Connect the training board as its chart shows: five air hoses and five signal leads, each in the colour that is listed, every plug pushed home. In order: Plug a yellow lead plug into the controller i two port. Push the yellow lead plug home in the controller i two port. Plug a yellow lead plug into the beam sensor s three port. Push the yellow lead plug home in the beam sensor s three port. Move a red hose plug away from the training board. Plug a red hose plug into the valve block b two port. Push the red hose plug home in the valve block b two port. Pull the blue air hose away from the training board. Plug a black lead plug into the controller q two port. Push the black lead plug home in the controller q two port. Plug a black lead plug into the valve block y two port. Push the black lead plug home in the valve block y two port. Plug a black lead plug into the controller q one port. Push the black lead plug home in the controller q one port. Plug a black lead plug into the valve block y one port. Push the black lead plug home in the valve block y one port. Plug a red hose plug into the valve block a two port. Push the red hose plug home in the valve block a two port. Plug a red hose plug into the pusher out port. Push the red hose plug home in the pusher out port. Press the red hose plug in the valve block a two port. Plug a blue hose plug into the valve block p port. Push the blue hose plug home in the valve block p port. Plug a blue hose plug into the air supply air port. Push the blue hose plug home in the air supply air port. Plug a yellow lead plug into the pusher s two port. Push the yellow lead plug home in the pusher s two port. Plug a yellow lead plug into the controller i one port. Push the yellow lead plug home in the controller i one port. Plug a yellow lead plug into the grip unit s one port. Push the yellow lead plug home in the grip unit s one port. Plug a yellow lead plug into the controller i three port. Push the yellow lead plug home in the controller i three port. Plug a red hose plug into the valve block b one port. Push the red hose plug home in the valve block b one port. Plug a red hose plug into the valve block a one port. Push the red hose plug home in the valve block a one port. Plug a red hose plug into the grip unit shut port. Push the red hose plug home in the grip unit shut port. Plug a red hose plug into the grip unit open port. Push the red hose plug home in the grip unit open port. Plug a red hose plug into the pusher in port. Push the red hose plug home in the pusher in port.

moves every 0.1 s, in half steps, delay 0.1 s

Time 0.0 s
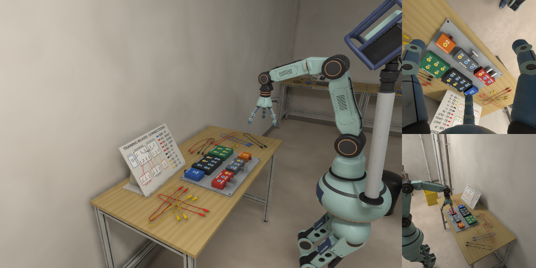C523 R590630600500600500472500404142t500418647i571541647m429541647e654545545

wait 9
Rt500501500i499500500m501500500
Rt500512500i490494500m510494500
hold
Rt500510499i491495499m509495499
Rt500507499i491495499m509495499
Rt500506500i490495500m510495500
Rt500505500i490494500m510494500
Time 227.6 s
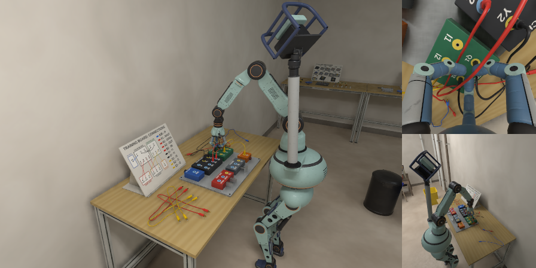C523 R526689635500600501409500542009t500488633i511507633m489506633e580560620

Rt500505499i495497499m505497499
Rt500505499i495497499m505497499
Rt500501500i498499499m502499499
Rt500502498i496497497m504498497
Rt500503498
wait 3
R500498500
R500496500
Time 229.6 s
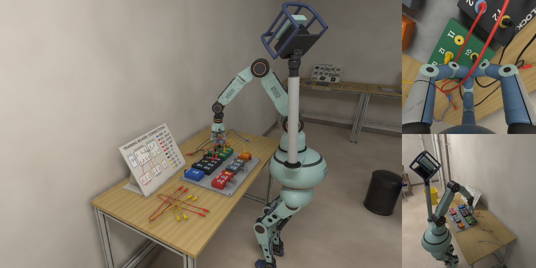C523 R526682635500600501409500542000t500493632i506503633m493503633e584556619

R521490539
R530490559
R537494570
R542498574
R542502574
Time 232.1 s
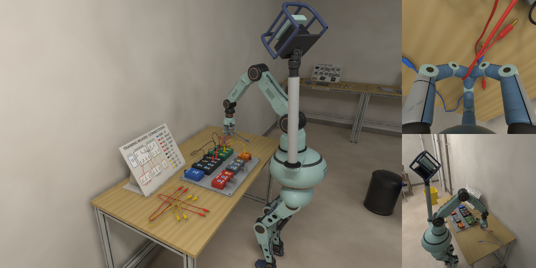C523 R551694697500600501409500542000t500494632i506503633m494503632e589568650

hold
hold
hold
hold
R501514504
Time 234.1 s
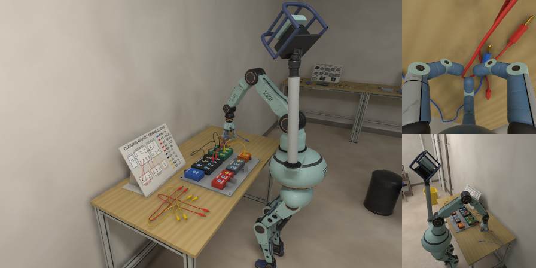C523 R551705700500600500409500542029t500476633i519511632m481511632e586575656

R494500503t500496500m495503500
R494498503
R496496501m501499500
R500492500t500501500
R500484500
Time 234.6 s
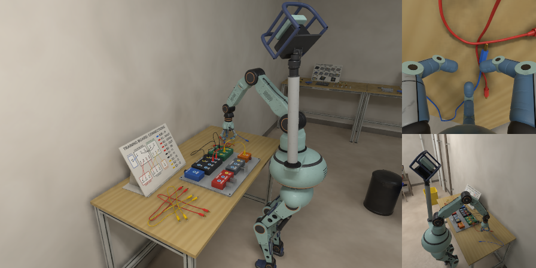C523 R550704700500600500409500542039t500472633i523513633m476514632e586575656

R500476500
R500462500
R500450500
R500448500
R500456500
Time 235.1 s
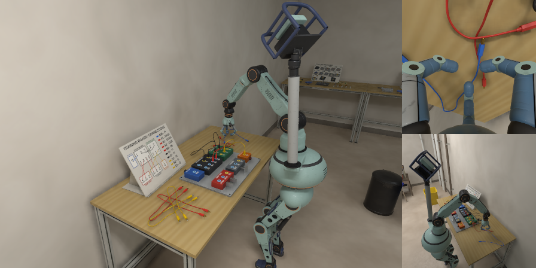C523 R550693700500600500409500542038t500473633i523513633m476513632e589569652

R500474500
hold
hold
hold
R494504497499516504500t500505500i495497500m504498500
R491508493497534508500
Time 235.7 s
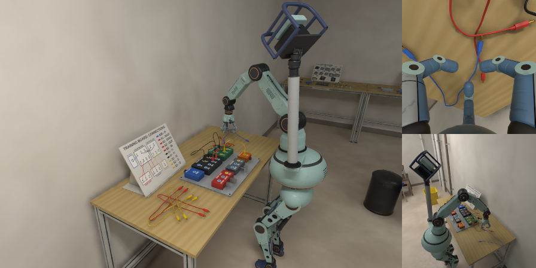C523 R550690700500600500410500544038t500473633i523513633m476513632e590568651

R487512488493550509500m504498500
R486512486490560513500t500503500i496498500m504498500
R486514486488566515500t500503500m504498500
R486514486486568514500t500503500
R484514486482570514500t500501499i496498498m503498499
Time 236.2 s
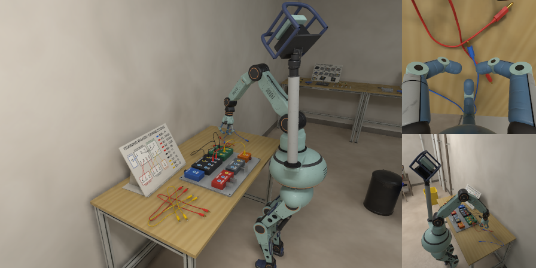C523 R546693697488599495444498583024t500480633i517510633m482510633e590568652

R484512486480570513500t500499500i499500500m501500500
R484514486478568511500t500501500i501500500
R484514486476568511500
R484514486472566510500t500501500i501500500
R486516484470564510500
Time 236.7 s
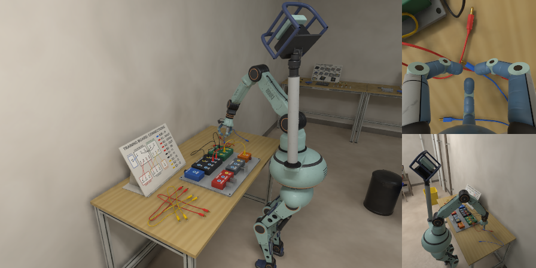C523 R541697693472595488505514599022t500481632i516509633m484510632e591570655

R484516484469564508500
R484514486467564508500
R484514486467564506500
R484514486465560505500
R487510488471546504500
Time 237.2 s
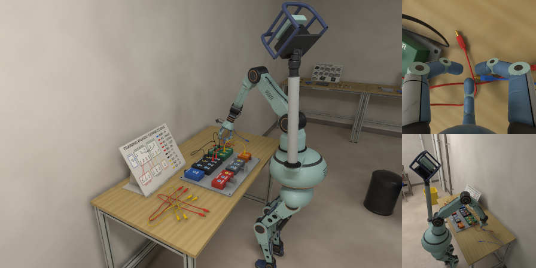C523 R536700688457588482557542570022t500481632i516509633m484510632e590574659

R493508491477534503500
R491510491476534501500
R487512490474538500500
R491508493482526502500
R498502498494508501500
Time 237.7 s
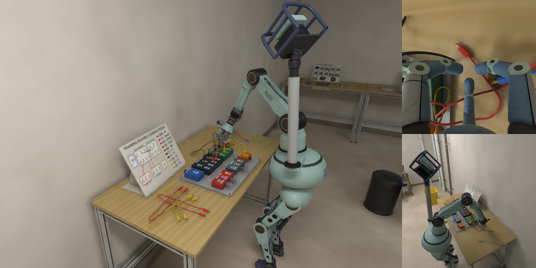C523 R533703686448583478575556534022t500481632i516509633m484510632e589577661

hold
R500500500500500500500
R498500500
R486504496
R475510493
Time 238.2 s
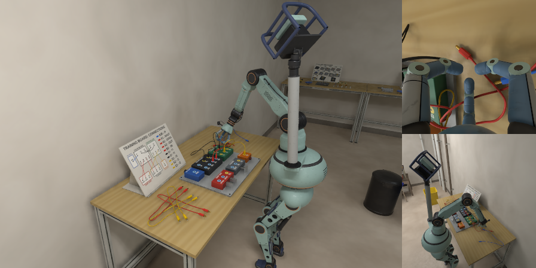C523 R532703685447582478576557532022t500481632i516509633m484510632e589578661

R467518492500498498500
R467524492
R478520495
R488514496
R492514499
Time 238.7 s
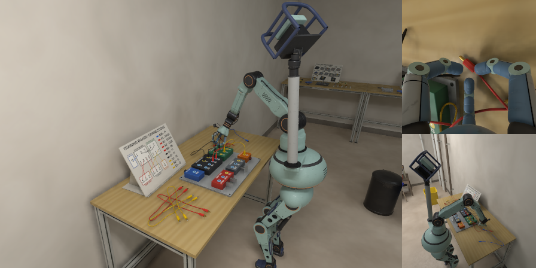C523 R525708683449583477576556533022t500481632i516509633m484510632e584582661

R492516499
R494512499
hold
R500502498500498500500
hold
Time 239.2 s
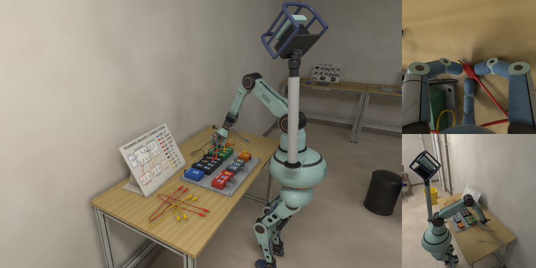C523 R524710683448583477576556533021t500481632i516509632m484509632e583584662

R500502500500500500500
Rt500505500i496498500m504498500
hold
Rt500505500i496498500m504498500
Rt500502500
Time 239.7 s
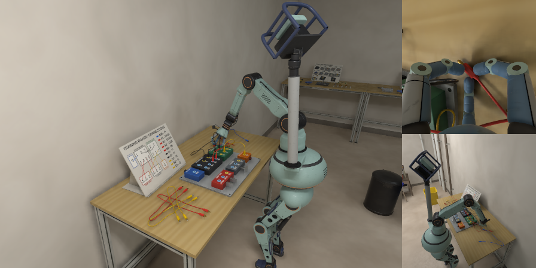C523 R524710683449583477576556533015t500485633i514508632m486508632e583584662

Rt500501499i498499499m502499499
Rt500502498i496498497m504498497
hold
R500502500t500503499i495498497m505497497
R500504498i494497496
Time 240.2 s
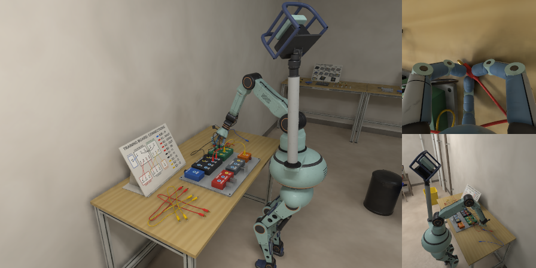C523 R524711683449583477576556533011t500487631i513506632m488507632e583584662

Rt500503499i493497496m506497497
R500506500i492497495m506497496
Rm506498496
R498504500m507498496
hold
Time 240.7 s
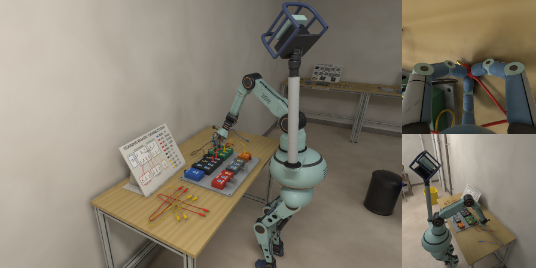C523 R524711683449583477576556533009t500488630i512505632m488505632e583584662

R498502500
R498494500
R498484500
R500468500t500501501i492498495
R500456500t500500501
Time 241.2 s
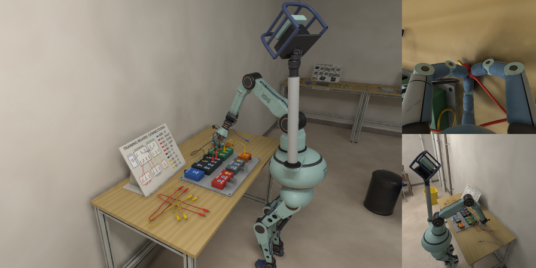C523 R524709683449583477576556533009t500489630i512505632m488505632e584582660

R500450500m508499495
R500452500
R500460500i491498494
R500472500
R500486500
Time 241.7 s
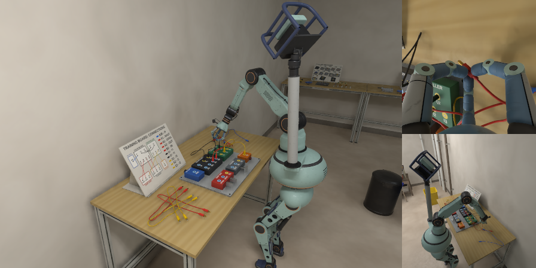C523 R524697683449583477576556533009t500489630i512505632m489506632e587574656

hold
Ri491499494
Rt500499501
R500496500502498500500t500500501i489498493m510498494
R500472498506488501500t500502499i487497491m512497492
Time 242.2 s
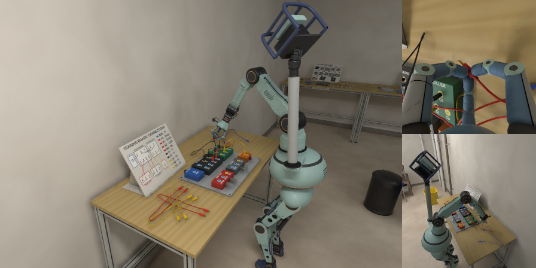C523 R524695683449583477575556534009t500489631i512506632m489506632e587574656

R504446497510476503500t500503499
R512432489517458506500
R521428479523442507500t500502500
R531432464525432509500t500501500m512497492
R541438453525426511500m511498492
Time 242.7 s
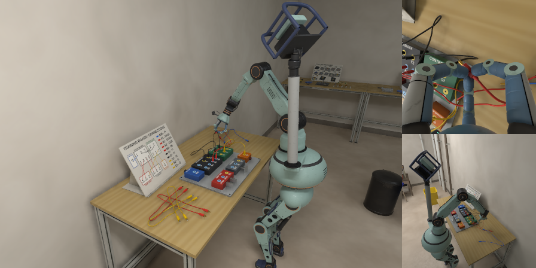C523 R528678678455584471550551571008t500490630i512506632m489506632e594563648

R550446444523424511500t500500501i488497492m511498493
R557452435520424513500i488498492
R558462427518426515500t500499501
R559470421518424517500
R560478413514422516500
